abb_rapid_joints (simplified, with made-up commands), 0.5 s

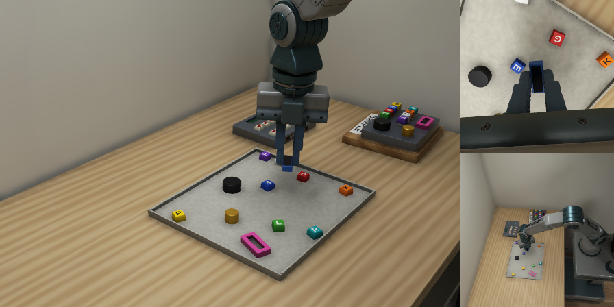R joints -33 34 -34 113 28 41 39, 518 51 885, 0 0 -100, -83 -55 0, 15. Torso joints 502. Base. Camera 81 780 1318, 54 -71 -45, -79 -62 2
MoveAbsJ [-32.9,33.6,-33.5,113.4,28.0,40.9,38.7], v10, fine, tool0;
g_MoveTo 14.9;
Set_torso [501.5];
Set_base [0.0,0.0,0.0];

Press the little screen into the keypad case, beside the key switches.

MoveAbsJ [-21.8,43.6,-36.0,94.6,31.0,52.2,45.7], v300, fine, tool0;
g_MoveTo 0.0;
